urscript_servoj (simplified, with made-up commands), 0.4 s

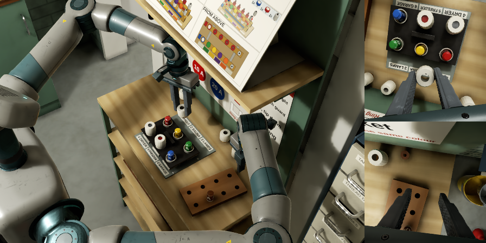R joints 101 44 -97 103 -87 86 -119, 627 -245 92, 9 0 -100, -5 -100 0, 56. L joints 105 28 -97 98 -75 81 85, 608 76 126, 0 -12 -99, -29 95 -12, 37. Torso joints 640. Base. Camera 54 -696 1202, 37 52 -77, 81 -59 -1
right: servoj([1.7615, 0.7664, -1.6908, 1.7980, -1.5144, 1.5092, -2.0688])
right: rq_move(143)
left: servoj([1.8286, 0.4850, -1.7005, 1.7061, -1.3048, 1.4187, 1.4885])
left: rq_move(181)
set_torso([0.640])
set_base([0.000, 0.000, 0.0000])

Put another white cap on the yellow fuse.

left: servoj([1.8918, 0.4685, -1.7835, 1.7540, -1.2132, 1.3337, 2.3810])
left: rq_move(201)
set_base([0.000, 0.000, 0.0004])
